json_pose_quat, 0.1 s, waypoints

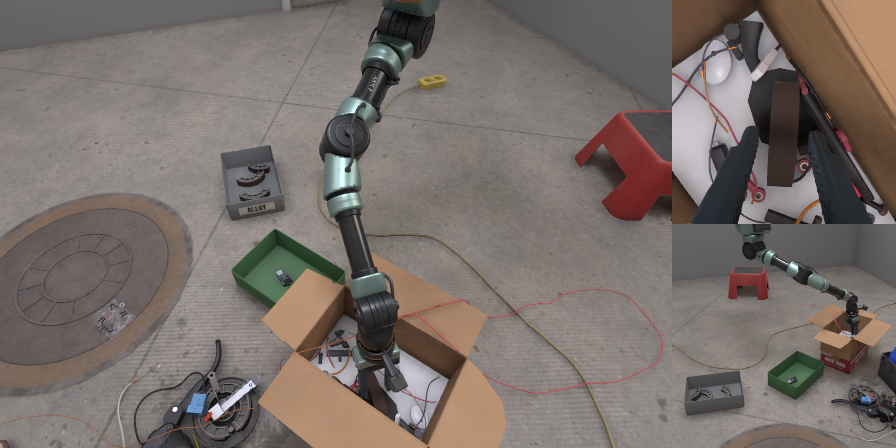R 318 520 169, 1 25 -97, 100 -6 0, 40. Camera 471 693 967, -22 -59 -77, -94 35 0
{"arm": {"position": [0.318, 0.520, 0.169], "rotation": [0.086, -0.724, -0.679, -0.090], "gripper": 0.040}}

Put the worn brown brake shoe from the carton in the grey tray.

{"arm": {"position": [0.318, 0.519, 0.150], "rotation": [0.084, -0.723, -0.680, -0.090]}}
